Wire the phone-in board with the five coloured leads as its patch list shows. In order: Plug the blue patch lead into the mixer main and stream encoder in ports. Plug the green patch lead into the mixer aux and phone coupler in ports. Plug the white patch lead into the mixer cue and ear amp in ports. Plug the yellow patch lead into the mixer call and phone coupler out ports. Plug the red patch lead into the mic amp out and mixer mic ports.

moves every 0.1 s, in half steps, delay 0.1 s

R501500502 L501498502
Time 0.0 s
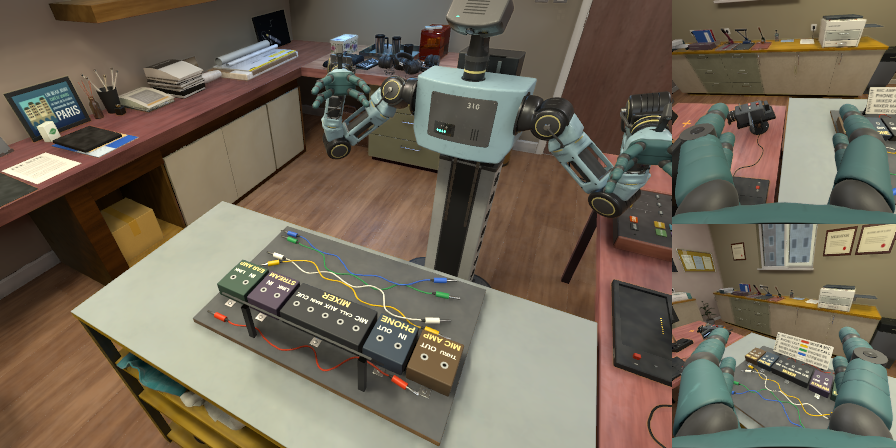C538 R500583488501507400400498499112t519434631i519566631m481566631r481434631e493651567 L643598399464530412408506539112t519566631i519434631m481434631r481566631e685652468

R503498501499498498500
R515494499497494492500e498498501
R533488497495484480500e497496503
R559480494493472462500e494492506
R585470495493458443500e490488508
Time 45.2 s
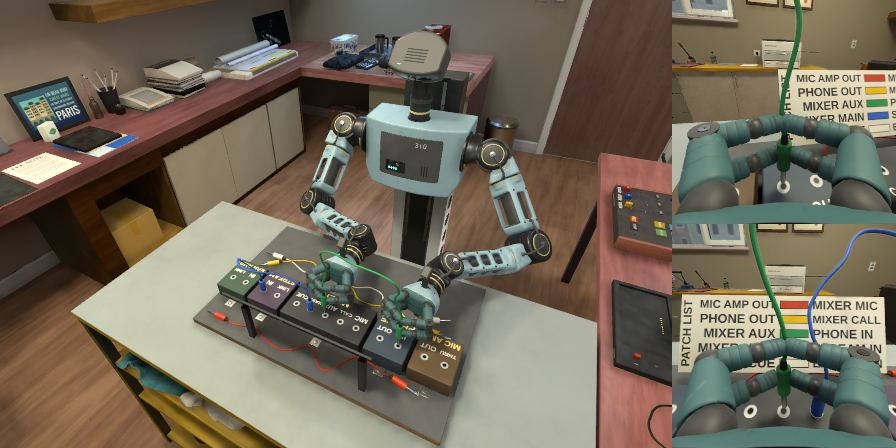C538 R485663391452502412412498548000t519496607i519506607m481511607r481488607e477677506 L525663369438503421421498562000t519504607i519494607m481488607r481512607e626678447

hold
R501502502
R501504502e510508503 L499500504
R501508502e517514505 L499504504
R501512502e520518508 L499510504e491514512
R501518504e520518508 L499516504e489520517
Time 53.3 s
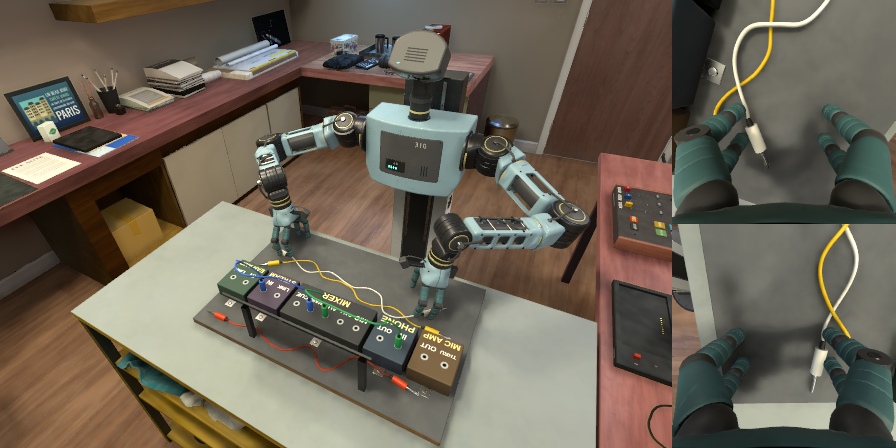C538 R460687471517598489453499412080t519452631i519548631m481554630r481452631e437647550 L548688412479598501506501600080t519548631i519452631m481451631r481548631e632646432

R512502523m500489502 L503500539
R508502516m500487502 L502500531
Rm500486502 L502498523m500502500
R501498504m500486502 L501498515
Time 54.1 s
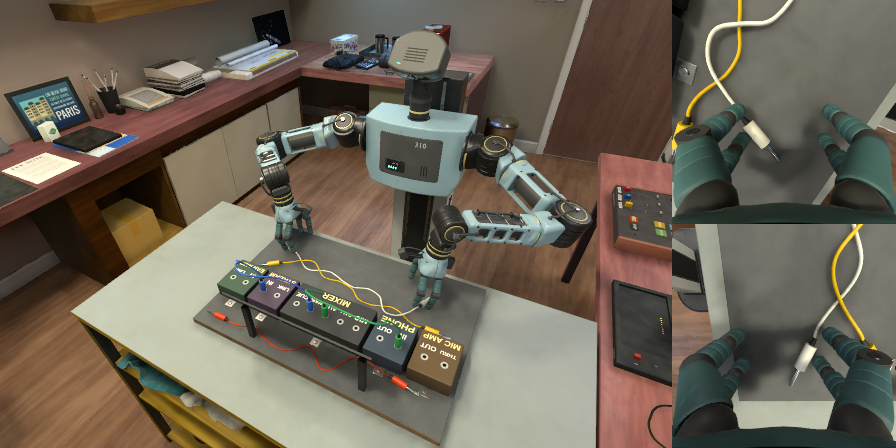C538 R462686473518598490453500412080t519452631i519548631m481542632r481452631e437646553 L548687419480598501506500600080t519548631i519452631m481452631r481548631e634646433

R492478484 L500470475
R497488492 L500470475
hold
Rm500501500
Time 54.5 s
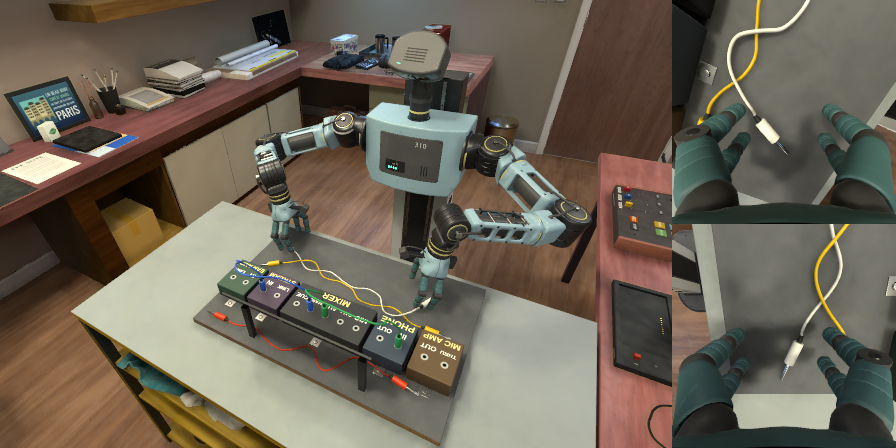C538 R460683470518598491453500412080t519452631i519548631m481547631r481452631e437646549 L548684416480598501506500600080t519548631i519452631m481452631r481548631e632645432

hold
L500498500
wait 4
R503500501
hold
hold
R502500499501504502500t500507494i500490490m500490490r500510490 L502500499500496500500t500492494i500512489m500509490r500489490
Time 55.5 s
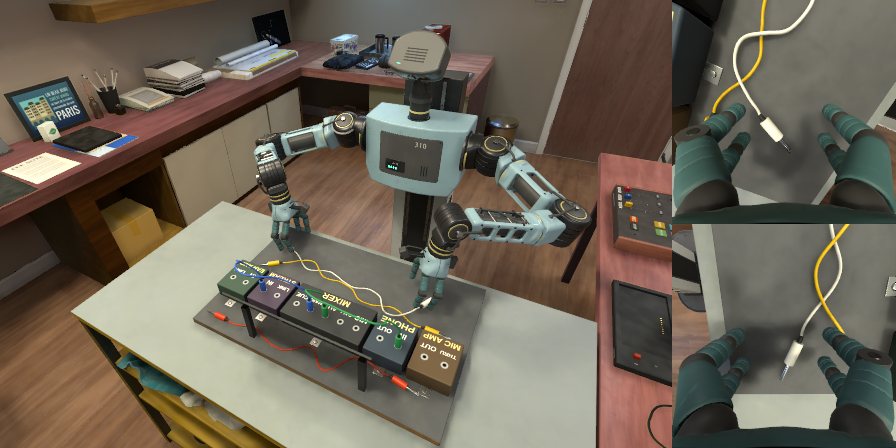C538 R460683470518598491453500412080t519452631i519548631m481548631r481452631e437646549 L548683415480598501506500600080t519548631i519452631m481452631r481548631e632645432

R501502497503508503500t500512487i500487487m500487486r500513487 L501502497501490497500t500488487i500515486m500512487r500486486
R499506492506518506500t500518483i500482483m500483483r500518483 L500504494502480495500t500483483i500517483m500517483r500483483
R498510488508528510500t500514485i500487486m500487486r500513486 L499506490503468490500t500487486i500512487m500513486r500487487
R498516482512540515500t500510490i500490490m500490490r500510490 L497510484504456486500t500490490i500509491m500510490r500490490
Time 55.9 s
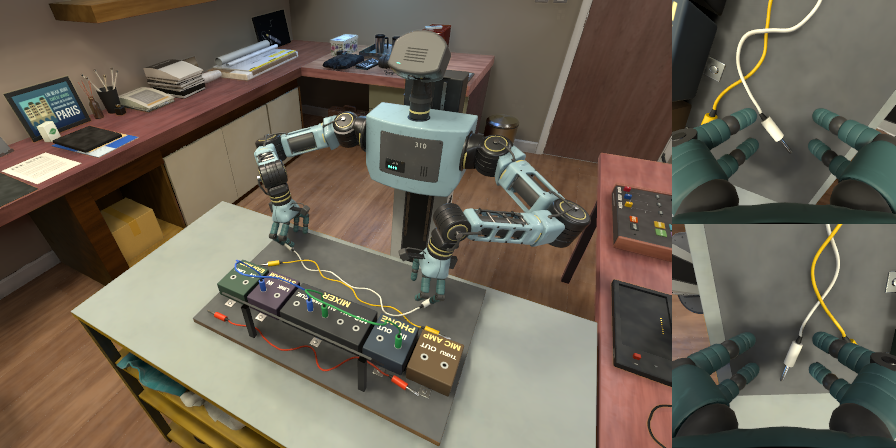C538 R460684469516598492448501414048t519468617i519532617m481532617r481468617e437646548 L548683414481598501499499600047t519532617i519469616m481467618r481532617e631645432

R497520480515548518500t500508495i500492494m500491494r500508494 L497512480505444483500t500492494i500508494m500509493r500491494e466498489
R498530477516550520500t500508498i500491497m500492497r500509497e507508449 L496516478504438482500t500492497i500508497m500508497r500492497e457496487
R497538480516546520500t500503498i500494497m500494497r500506497 L498518477503434480500t500499499i500503499m500503499r500498499
R499542485510534516500t500503499i500496499m500496499r500504499 L496524478504436482500t500492495i500512493m500511493r500489493
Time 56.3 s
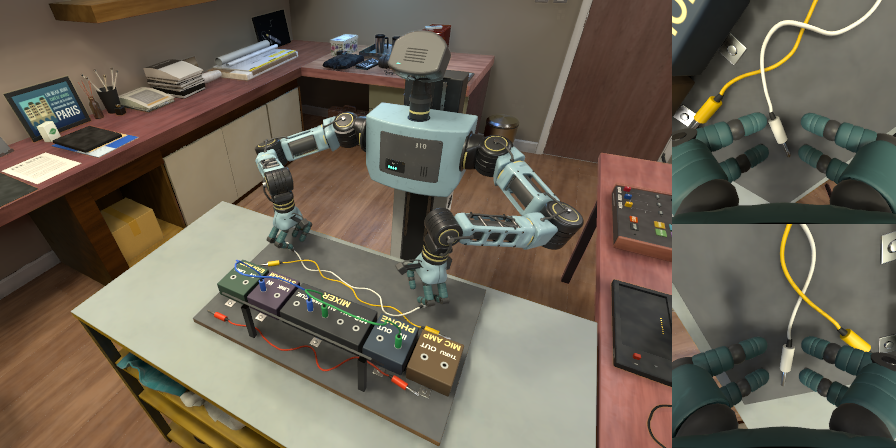C538 R459687467507600496431502428029t519478610i519523610m481523610r481477610e438648541 L547685411489599499474498597029t519522609i519477609m481477610r481523610e627645430

R500540494t500506497i500492496m500492496r500508496 L497532480504442482500t500497498i500504497m500505497r500495497
R500530500t500501500i500499500m500500501r500501500 L497538486502458489500t500492496i500510494m500511494r500489494
R501520502500502500500t500500501i500501501m500501501 L500538494t500501502i500497503m500497503r500503503
L500530500
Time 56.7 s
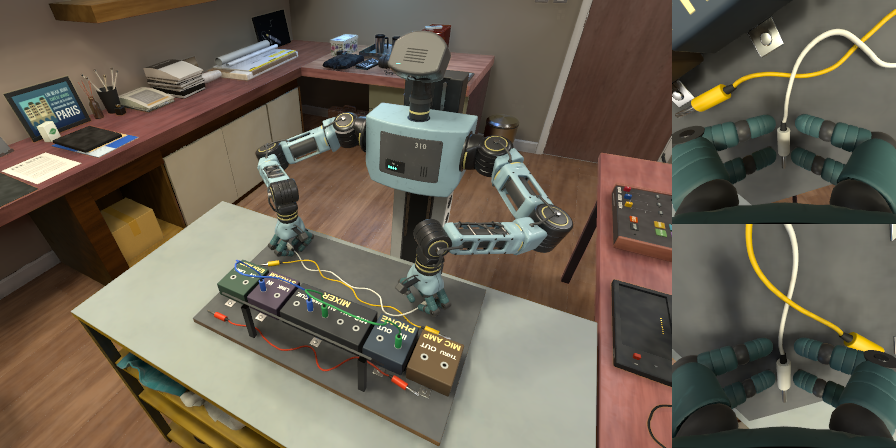C538 R459694465500600500421500439019t519482608i519517608m481517608r481483608e439649538 L547690407500600500443500582013t519516607i519486605m481486605r481513605e620646429

L503520501500498500500
hold
hold
L501502502
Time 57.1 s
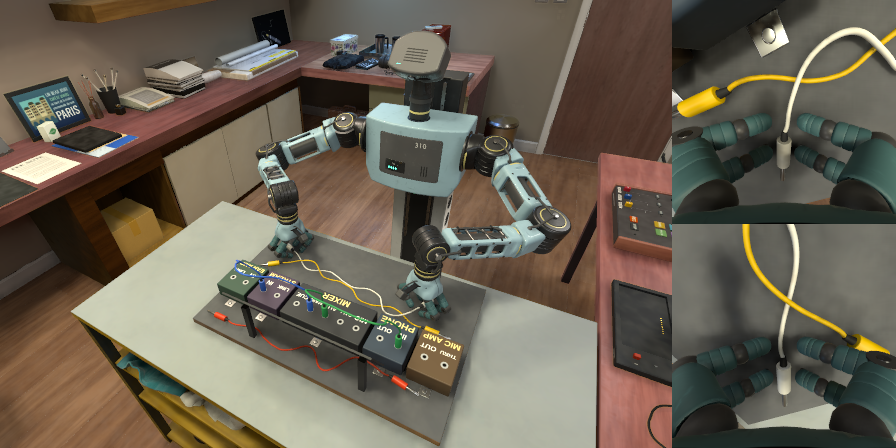C538 R459694465500600500421500439022t519481609i519519609m481519609r481481609e439650538 L547694407500600500441500581021t519519609i519482609m481481609r481519609e620647429

hold
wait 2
R501504504t500505500i500495500m500495500r500504500 L501506502500502500500t500495500i500505500m500505500r500495500
R501510504500498500500 L499510503500504500500
R501512504t500505500i500495500m500495500r500505500 L499510503t500495500m500505500r500495500
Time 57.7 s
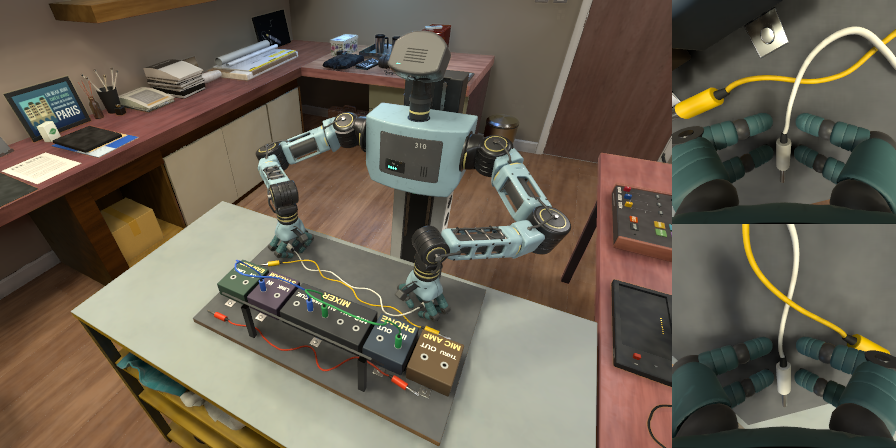C538 R459695465500600500421500439017t519484609i519517609m481517609r481483609e439650538 L547694407500600500442500581017t519516609i519483609m481483609r481517609e620648429

Rt500505500i500495500m500495500r500504500 Lt500495500i500505500m500505500r500495500
Rt500505500i500495500r500504500 L500508500500502500500t500495500
Rt500505501m500501501r500499501 Lt500495501i500504501m500499501r500500501
Rt500505501i500496501 Lt500495500i500504500
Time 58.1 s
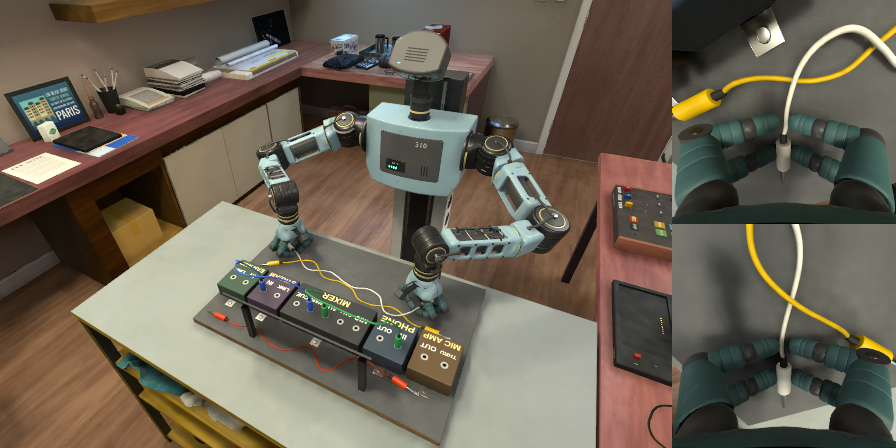C538 R459695465500600500421500438006t519489609i519512608m481514608r481486608e439650538 L547695408500600500443500582006t519510609i519489609m481486609r481513609e619648429

Rt500505501i500496501 Lt500495500i500505500
Ri500496501 Lt500495500i500505500
Rt500505500i500495500 Lt500495500i500505500
R498510501t500505500i500495500 Lt500499500i500501500m500501500r500499500
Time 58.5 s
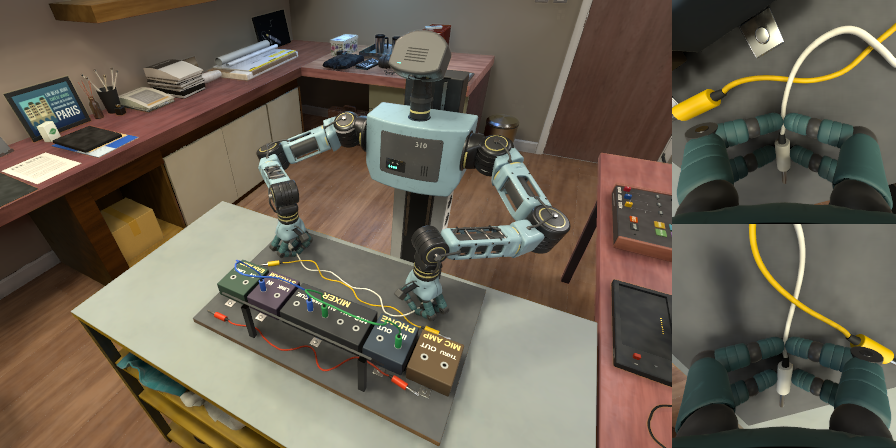C538 R459695465500600500421500438000t519493609i519509609m481514609r481486609e439650538 L547694408500600500443500582000t519507609i519491609m481485609r481513609e619648429

Rt500501500i500497500 Lt500494495i500509493m500510494r500490494
Rt500505496i500491494m500491495r500509495 Lt500489490i500517485m500518486r500483486
Rt500511490i500484486m500483487r500517487 Lt500486486i500521479m500521481r500480481
Rt500514486i500480479m500479481r500521481 Lt500487488i500519481m500520482r500481482
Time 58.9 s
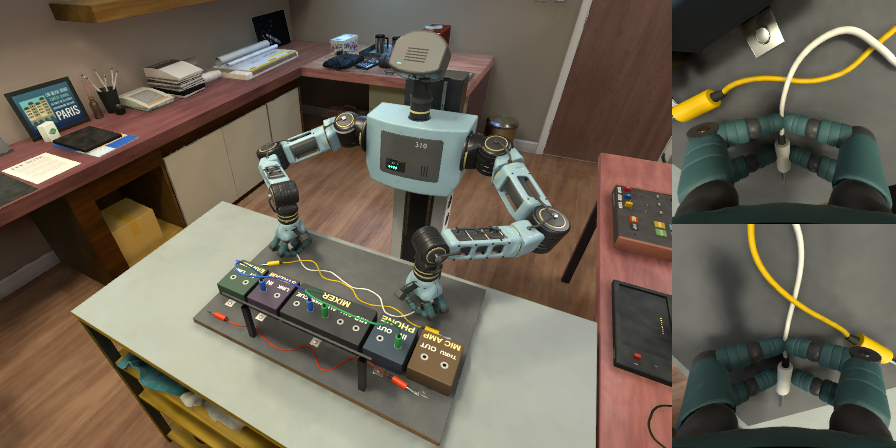C538 R459695465500600500421500438000t519494609i519507609m481513608r481487608e439650538 L547695407500600500443500582000t519505607i519494608m481487607r481511607e620648429

Rt500513488i500481481m500481483r500519483 Lt500488490i500518483m500519484r500481484
Rt500512489
Ri500482483 L501502502
R501504502 L501500502
R501502502 L501492502
R501498502 L501482502
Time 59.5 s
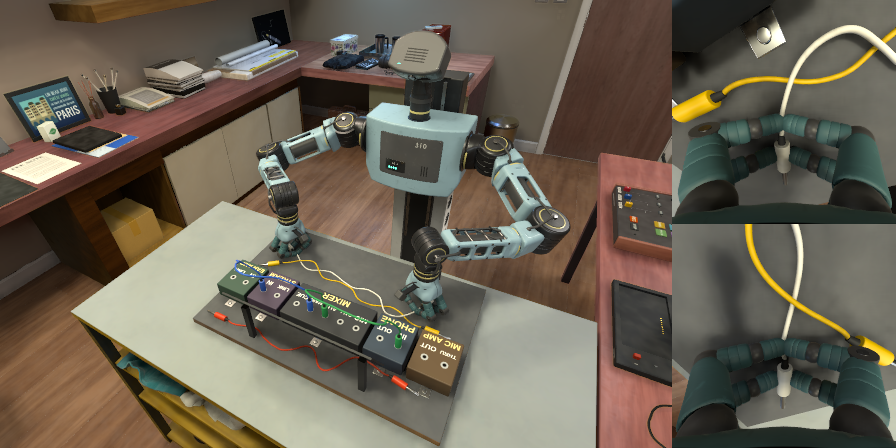C538 R459695465500600500421500438000t519495607i519506607m481512607r481488607e439650538 L547695407500600500443500582000t519505607i519494607m481487607r481511607e620648429

R505492507500494500500 L505472507500508500500
R508484516500484500500 L510466516500520500500
R516480528500470500500 L518468528500536500500
R520482538500460500500 L524474538500548500500
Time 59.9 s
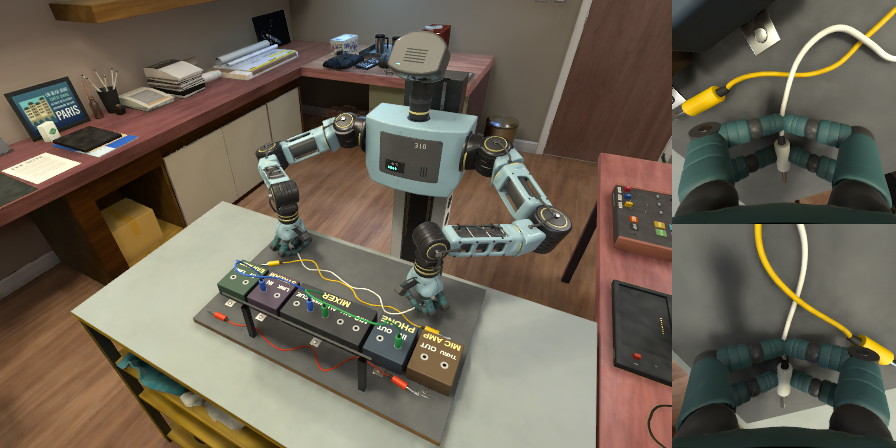C538 R459695466500600500423500436000t519495607i519506607m481512607r481488607e439650539 L547692408500600500446500584000t519505607i519494607m481487607r481511607e620647429

R524488543500454500500 L531480544500556500500
R524492543500452500500 L533484546500560500500e536488506
R522482539500452500500 L529476541500558500500e529482505
R518466534500456500500 L524462532500552500500
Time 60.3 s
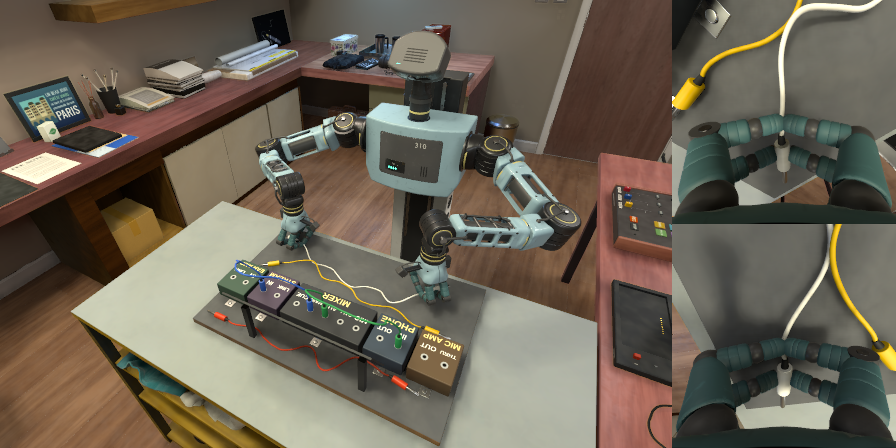C538 R462692472500600500440500420000t519495607i519506607m481512607r481488607e438648543 L551688414500600500471500596000t519505607i519494607m481487607r481511607e625646430

R514448523500466500500 L516452520502540499500
R505434509 L506452506
R499436498502490499500 L500462500
R498448494 L499474496
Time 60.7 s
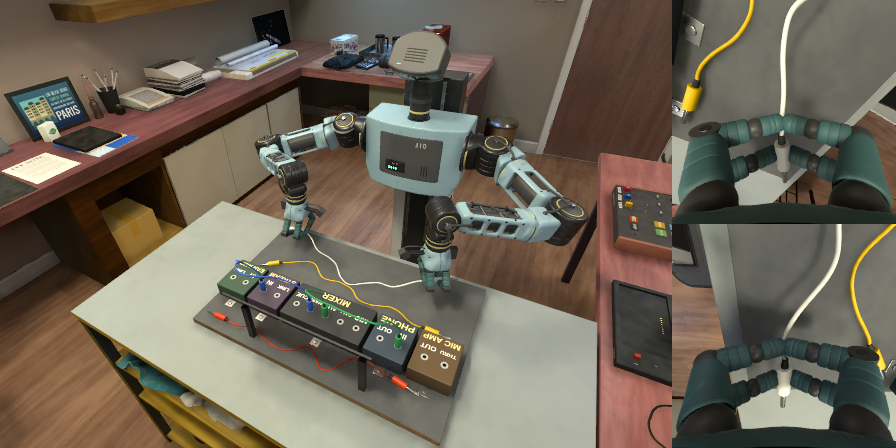C538 R465684476500600500458499409000t519495607i519506607m481512607r481488607e437646545 L554681418500600500496500600000t519505607i519494607m481487607r481511607e628642430

R499468496 L499484498
hold
R500492500 L501496502
hold
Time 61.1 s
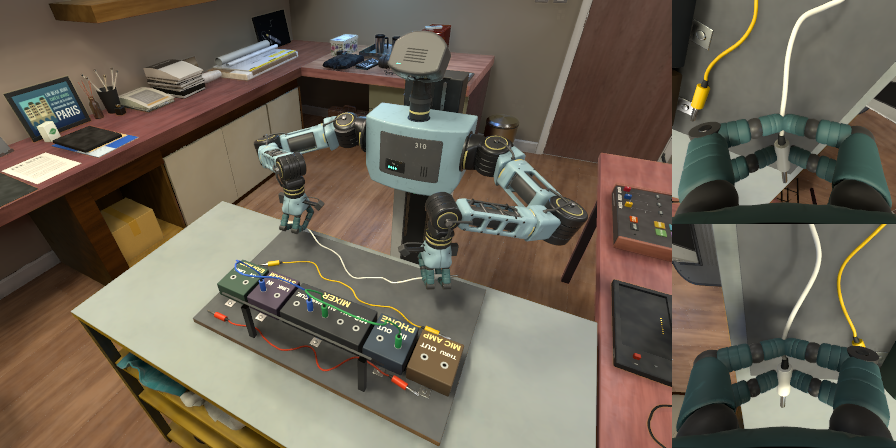C538 R464679475500600500459500409000t519496607i519505607m481512607r481488607e437644543 L554678417500600500497500600000t519505607i519494607m481487607r481511607e627641430

hold
hold
R500498500497504499500 L496496501497498503500
R499494498493508498500 L491494503494494506500
R496490495488516496500 L479486507489486512500
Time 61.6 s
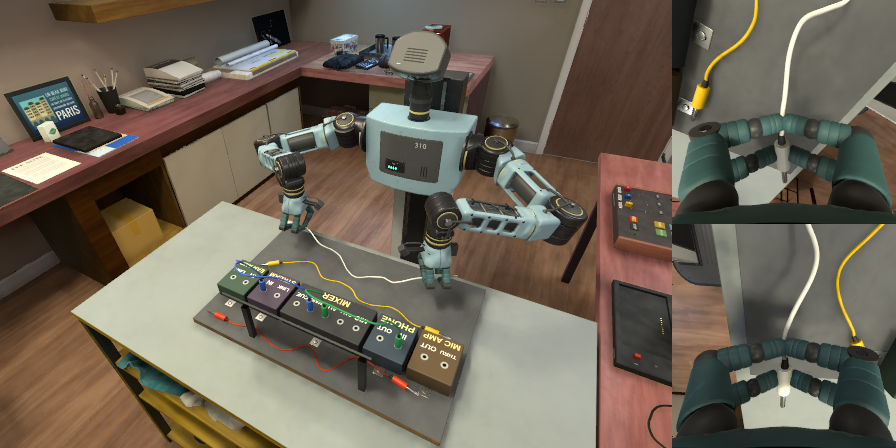C538 R464679475500600500459500409000t519496607i519505607m481512607r481488607e437644543 L554678417500600500497500600000t519505607i519494607m481487607r481511607e627641430

R492484490481524494500 L467482509485478518500
R486478486474536492500 L452474513479470524500i500518482
R483472481467544490500 L440468515475464530500
R480470479464550487500 L432462518472458535500
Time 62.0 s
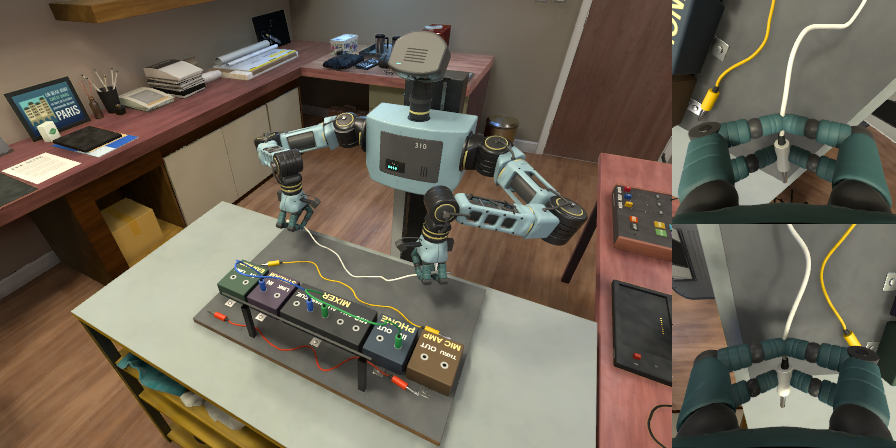C538 R463677473502600494451495413000t519496607i519505607m481512607r481488607e436643546 L550676418493600494489505599000t519505607i519494607m481487607r481511607e627641430

R479468478461552486500 L428460519469456539500
R481468477459552487500 L426460520470454540500
R481466477459554487500 L426460520468456541500
R483466476459554487500 L424462518468454541500
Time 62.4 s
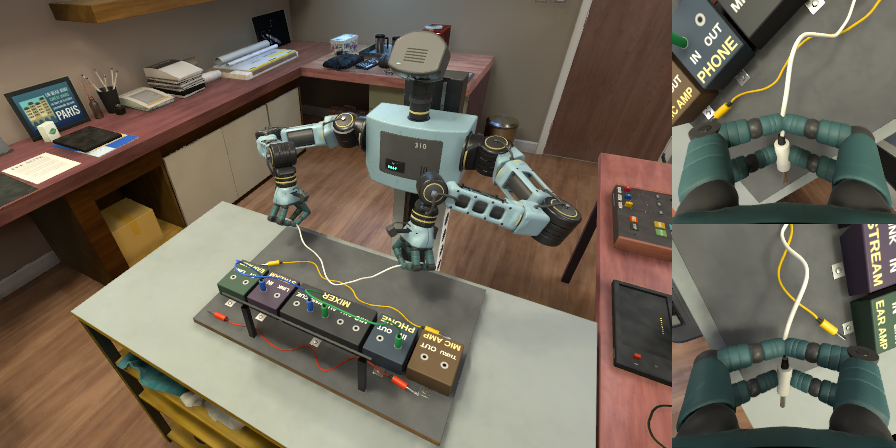C538 R460672468504596471426483435000t519496607i519505607m481512607r481488607e436641555 L537670420477594473461517591000t519504607i519494607m481487607r481511607e623641429

R483468476459554485500 L423462517467456539500e429496491
R482468474459554487500 L415466513466458542500e420496494
R482468474457552487500 L409468507464462542500
R480468469455550486500 L397472496461468546500
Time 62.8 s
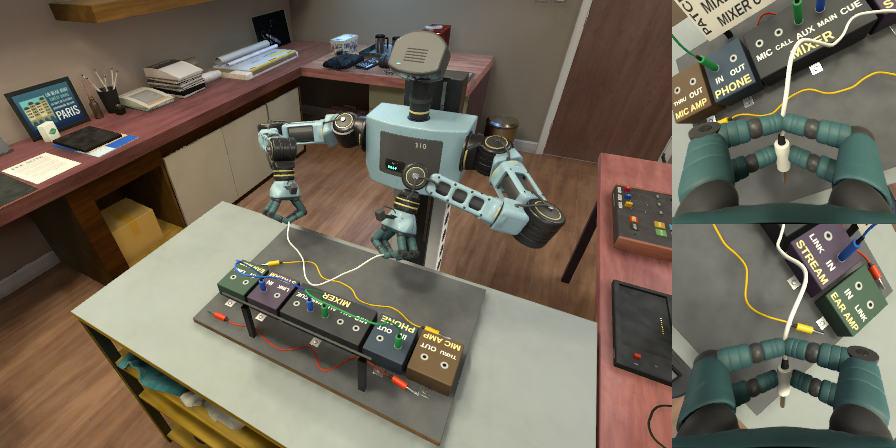C538 R456667464499587450409478464000t519496607i519505607m481512607r481488607e437639563 L524664422468581450437521575000t519504607i519494607m481487607r481511607e612641427

R477470464453546487500 L387476487457474547500
R468474452447540487500 L375482476453482548500
R462480441441534489500 L368488468451488547500e406552529
R456484431436524493500 L366492463449492548500e408574541
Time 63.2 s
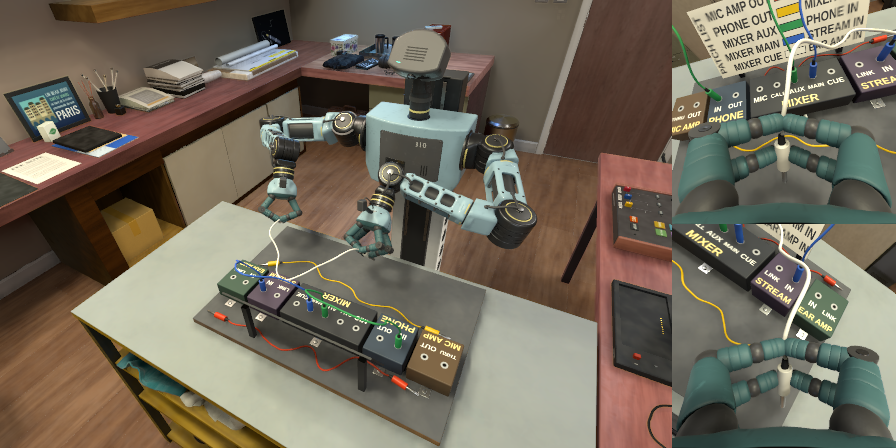C538 R453662459490574434403479492000t519496607i519505607m481512607r481488607e438637567 L509660421462562432422518560000t519504607i519494607m481487607r481511607e597642428

R451488422433516496500 L365494461448494546500e409592555
R449490416432510499500 L366494458448494546500m500520483r500481483e410588568
R448494412430508499500 L370498457451494543500e409580579
R450496412430506501500 L392510453461496533500e423566576
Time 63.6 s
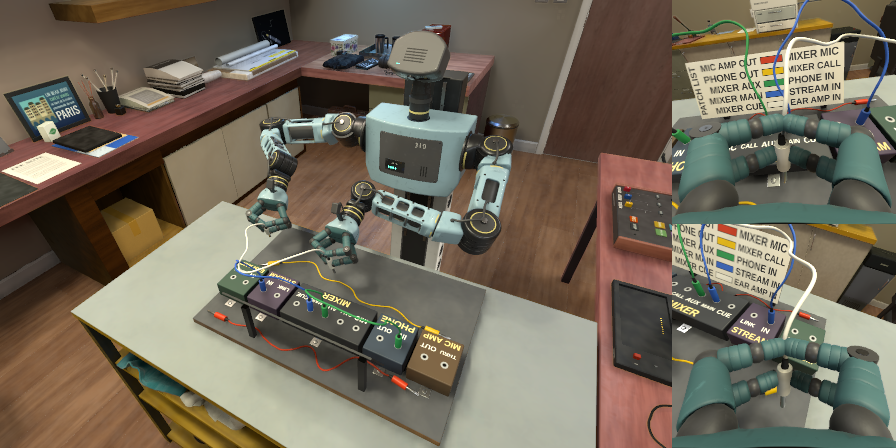C538 R444659445481545413402485513000t519496607i519505607m481512607r481488607e438640568 L484657413454527415414511550000t519504607i519494607m481487607r481511607e581654436

R452500411432506501500 L417524451472498523500e439552568
R457512413446504502500e534632433 L447532453483500512500e461540552
R463524420462504501500e546634426 L470532458e474530541
R472532433479504501500e546608433 L485526469e485522529
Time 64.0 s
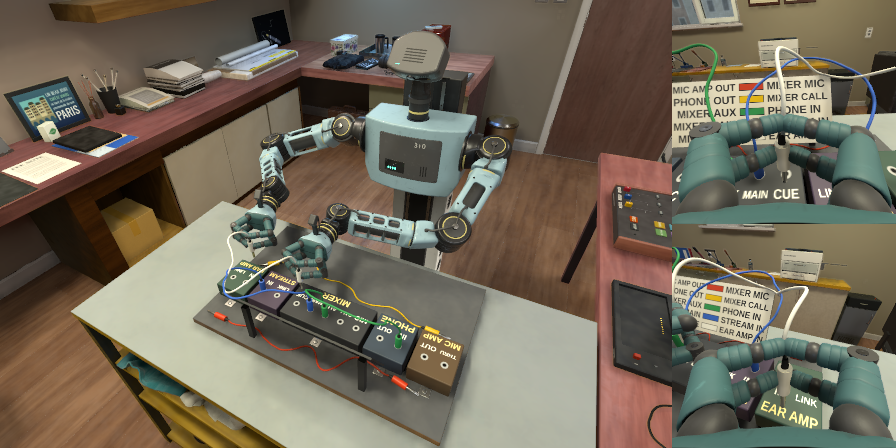C538 R436658430479511403402492520000t519496607i519505607m481512607r481488607e440654560 L468658406454504412412506547000t519504607i519494607m481487607r481511608e570663447

R482530449e538574444 L495518479e492516520
R490524465e524542460 L499510490
R496516478498502501500e514522474
hold
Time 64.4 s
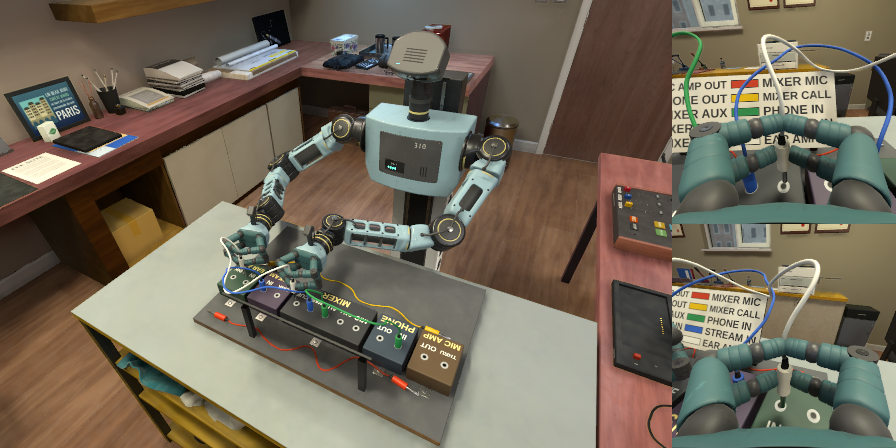C538 R432662422478503402403494522000t519496607i519505607m481512607r481488607e446668551 L466662402453502412412506547000t519504607i519494607m481487607r481511608e568666451

hold
hold
hold
hold
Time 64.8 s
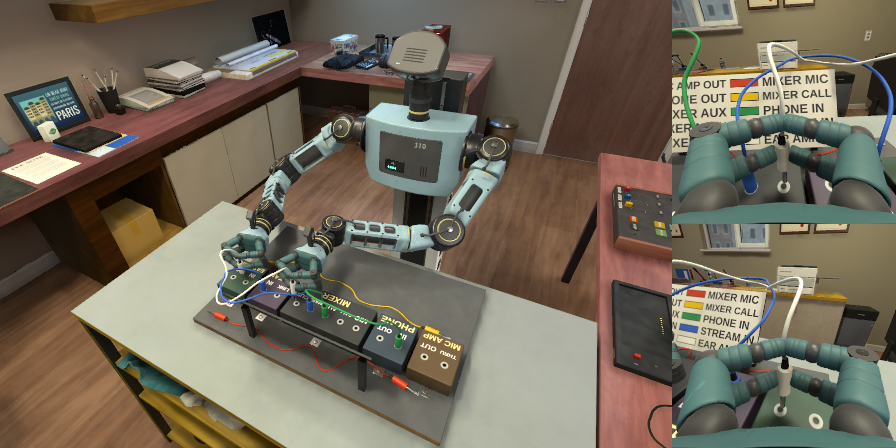C538 R431663419477502403403494522000t519496607i519505607m481512607r481488607e446669549 L466662401453502412412506547000t519504607i519494607m481487607r481511608e568666451

hold
R504498501 L504498499
hold
hold
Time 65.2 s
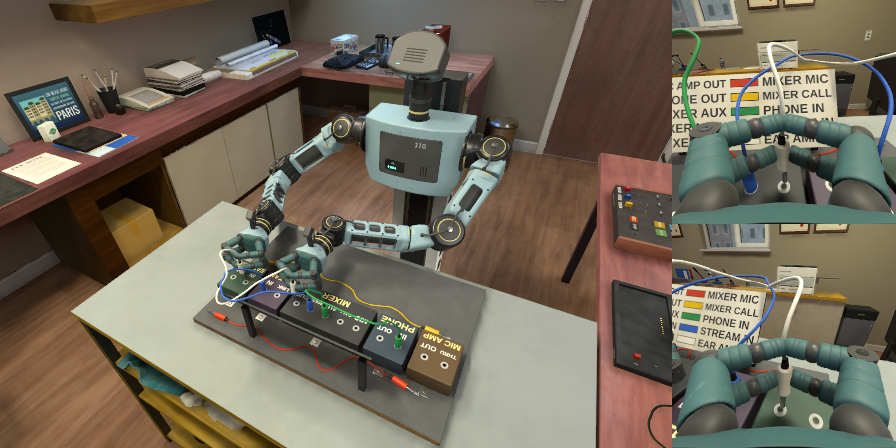C538 R431663419477502403403494522000t519496607i519505607m481512607r481488607e446669549 L466662401453503412412506547000t519504607i519494607m481487607r481511608e568666451

L504498501
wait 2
L504500501
L504504501e499510509
R504502501 L504508501e498516513
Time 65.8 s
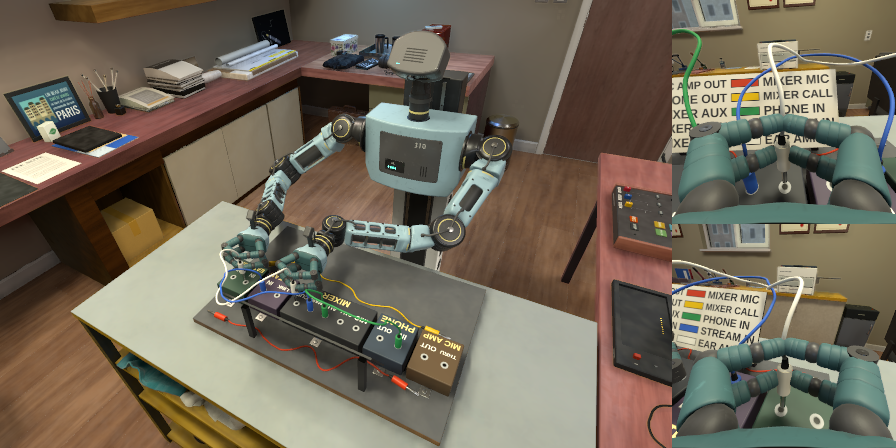C538 R432663419477502403403494522000t519496607i519505607m481512607r481488607e446669549 L466662401453503412412506547000t519504607i519494607m481487607r481511608e568666451

R506508500 L504514499e499518515
R506514500 L504520499
R504518499 L503522501
R502522499 L503524501
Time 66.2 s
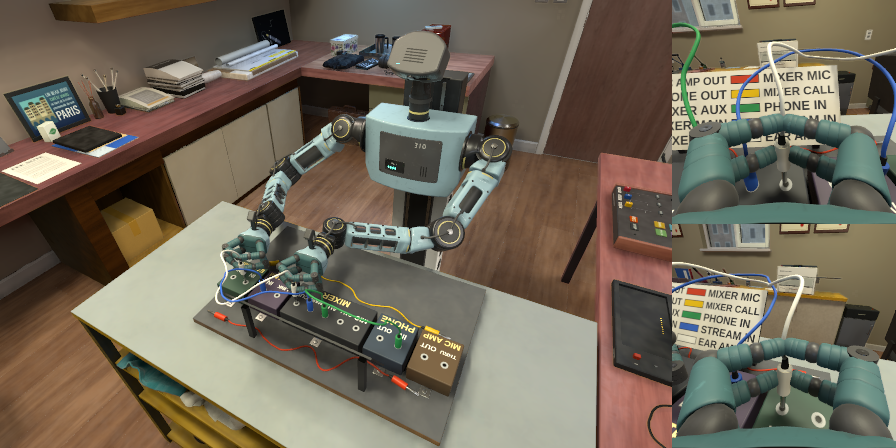C538 R432664419477502403403494522000t519496607i519505607m481512607r481488607e447670549 L466664401453503412412506547000t519504607i519494607m481487607r481511608e569669453

R503524501 L503524501
R503526501 L504526501
R503528501 L504528501e500512513
R503528501 L504528501e499514515
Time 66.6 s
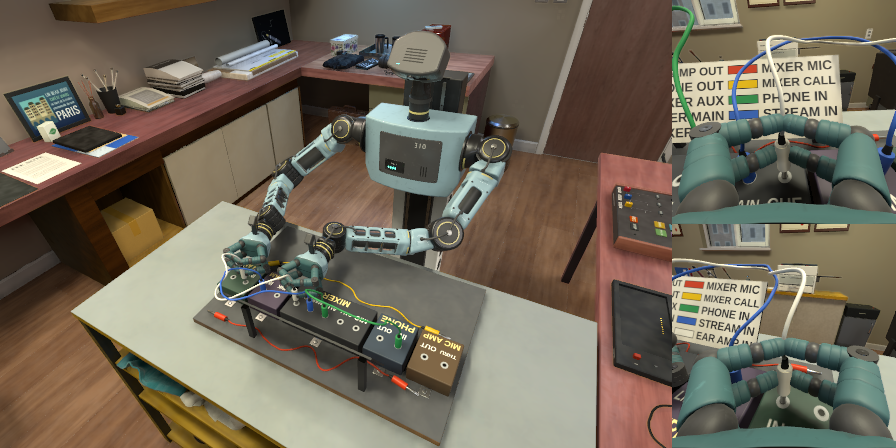C538 R432668419477502403403494522000t519496607i519505607m481512607r481488607e449673549 L466668401453502412412506547000t519504607i519494607m481487607r481511608e569670454

R502526499 L504528499e498516518
R502526499 L504528499499500498500
R502526499 L504526499
R502520499 L504520499
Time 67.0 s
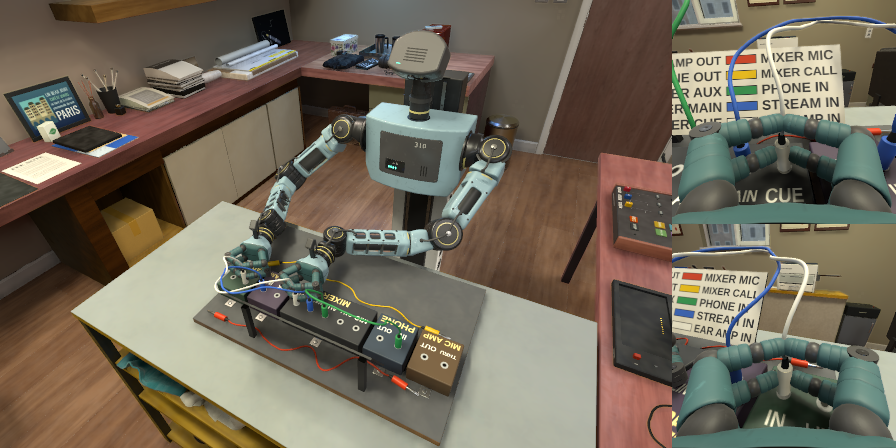C538 R432672419477502403403494522000t519496607i519505607m481512607r481488607e451675549 L466672401453502412412506547000t519504607i519494607m481487608r481511608e568672456

R502516499 L504518499
Lr500481482
hold
hold
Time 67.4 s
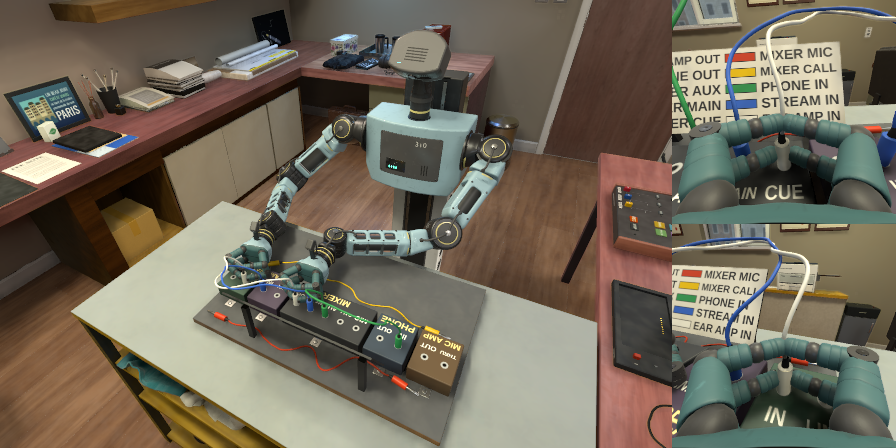C538 R432673419477501403403494522000t519496607i519505607m481512607r481489607e451676548 L466672401453502412412506547000t519504607i519494607m481488608r481511608e568672457

R502508499t500510491i500485485m500483485r500516486 L503510497t500491492i500516485m500518484r500483484
R502504499t500500497i500495494m500491493r500508494 L503504497t500500497i500505493m500509492r500491492
R502500499t500489501i500508500m500502500r500497500 L504500499t500511501i500492500m500498499r500503499
R503498503t500487502i500513502m500507502r500493502 L504498501t500513502i500487502m500494501r500508501
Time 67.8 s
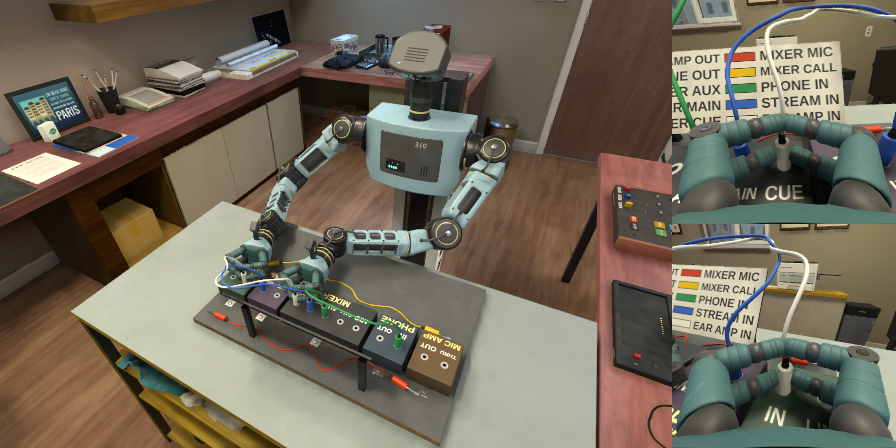C538 R432673419477502403403494522000t519494606i519506607m481513607r481488607e451676549 L466672401453503412412506547000t519506607i519494607m481487608r481512608e568672457

R503496509t500486503i500515503m500507502r500492502 L507496508t500514503i500486502m500493501r500508501
R505490515t500493502i500510502m500506502r500493502 L511492513t500507502m500494502r500507502
R508488523500502500500t500498501i500504501m500502501r500497501 L516490520t500502501i500496501m500495502r500503501
R510488528504504499500r500500501 L518490528m500499501r500500501
